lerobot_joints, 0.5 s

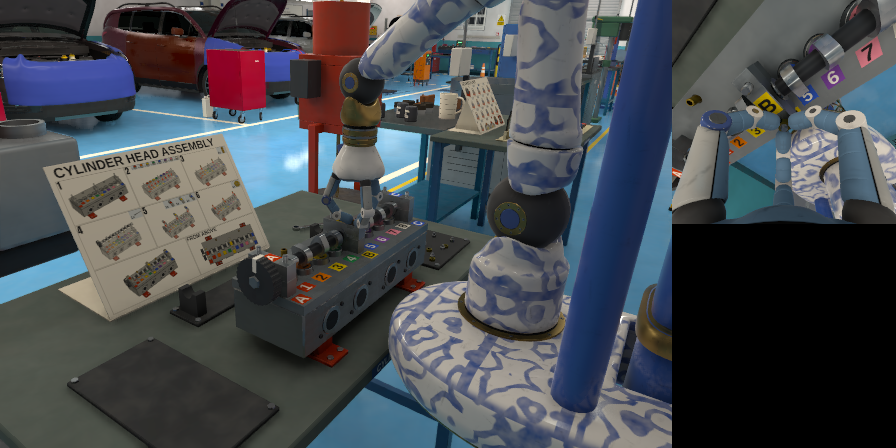R joints 11 -3 10 133 0 50 158, 351 -5 178, 0 0 -100, -93 -36 0, 12, tips 0 -14 132, 12 7 132, -13 6 132. Torso joints 511. Base. Camera -86 712 507, 52 -77 -37, -82 -57 2
{"j1.pos": 11.4, "j2.pos": -3.0, "j3.pos": 10.3, "j4.pos": 132.9, "j5.pos": 0.5, "j6.pos": 50.0, "j7.pos": 157.6, "grip.pos": 8, "thumb_x.pos": 0.0, "thumb_y.pos": -13.8, "thumb_z.pos": 132.0, "index_x.pos": 12.0, "index_y.pos": 7.2, "index_z.pos": 132.5, "middle_x.pos": -12.5, "middle_y.pos": 6.3, "middle_z.pos": 132.4, "t1.pos": 510.7, "forward.pos": 0.0, "left.pos": 0.0, "turn_left.pos": 0.0}

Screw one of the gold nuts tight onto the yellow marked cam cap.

{"j1.pos": 8.7, "j2.pos": -3.1, "j3.pos": 7.8, "j4.pos": 133.1, "j5.pos": 0.1, "j6.pos": 49.8, "j7.pos": 94.2, "grip.pos": 12, "thumb_x.pos": 0.0, "thumb_y.pos": -16.6, "thumb_z.pos": 131.9, "index_x.pos": 14.1, "index_y.pos": 8.4, "index_z.pos": 131.3, "middle_x.pos": -14.6, "middle_y.pos": 8.0, "middle_z.pos": 132.1, "t1.pos": 510.7, "forward.pos": 0.0, "left.pos": 0.0, "turn_left.pos": 0.0}
